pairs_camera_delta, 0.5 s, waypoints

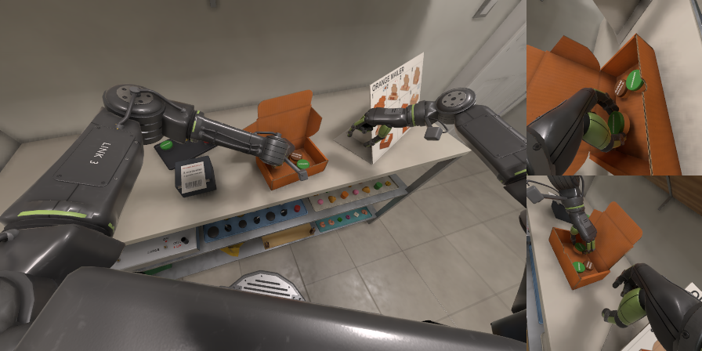R 322 -124 591, -21 45 87, -82 -56 9, 29, tips 15 16 124, 15 77 125, 6 43 74, -10 41 66, -22 39 59. L 59 -56 668, -22 35 91, -62 67 -41, 43, tips 15 -17 124, 23 -74 125, 6 -76 126, -10 -43 56, -22 -42 51. Base. Head 8 54. Camera 1410, 0 -59 -81

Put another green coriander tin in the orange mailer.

R: position x=+1 y=+0 z=-1 grip=+1 thumb thumb_x=+0 thumb_y=-1 thumb_z=+0 middle middle_x=+0 middle_y=+0 middle_z=+0 ring ring_x=+0 ring_y=+0 ring_z=+0 little little_x=+0 little_y=+0 little_z=+0 | L: position x=-1 y=+10 z=+16 rotation rx=+0.0 ry=+0.1 rz=+0.0 grip=-13 thumb thumb_x=-1 thumb_y=+1 thumb_z=+0 index index_x=+0 index_y=-1 index_z=+0 middle middle_x=+0 middle_y=-1 middle_z=+0 ring ring_x=+0 ring_y=+0 ring_z=+0 little little_x=+0 little_y=+0 little_z=+0 | base forward=+0 left=+0 turn_left=+0.0
